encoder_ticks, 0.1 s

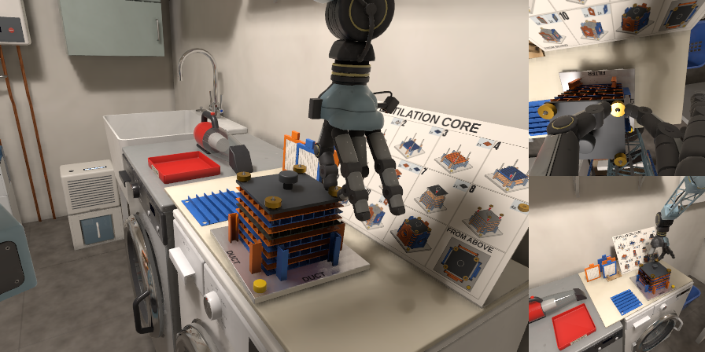R joints 0 29 -32 111 22 46 76, 611 -251 173, 1 1 -100, -49 -87 -1, 20, tips 0 -21 175, 30 120 161, 0 22 177, -30 120 161. Torso joints 530. Base. Camera 92 -519 402, 71 60 -36, 65 -76 3
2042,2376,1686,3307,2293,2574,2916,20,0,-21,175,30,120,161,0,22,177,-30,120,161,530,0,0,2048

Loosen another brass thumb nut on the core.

2046,2374,1693,3309,2282,2569,2886,5,0,15,156,30,112,167,0,-30,144,-30,112,167,530,0,0,2048
